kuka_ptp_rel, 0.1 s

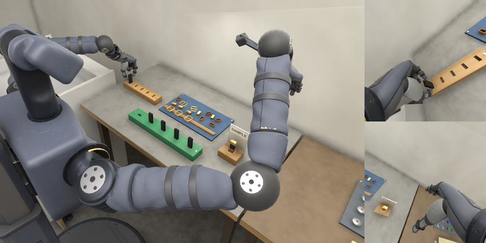R joints 118 54 -83 86 -95 89 -148, 579 -320 333, 0 0 -100, 100 0 0, 96, tips 15 -12 123, 21 106 124, 4 106 125, -13 107 122, -28 104 102. L joints 92 77 -93 108 66 -61 44, 547 396 71, 0 0 -100, -99 -11 0, 17, tips 15 -25 124, 15 -70 125, 7 -43 74, -10 -40 66, -22 -39 60. Torso joints 566. Base. Camera -74 -611 802, 53 54 -66, 73 -68 3

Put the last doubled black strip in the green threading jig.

L: GRIP(9.8)
L: SET_thumb({thumb_x 0.0, thumb_y -1.0, thumb_z 0.0})
L: SET_index({index_x 0.0, index_y 1.0, index_z 0.0})
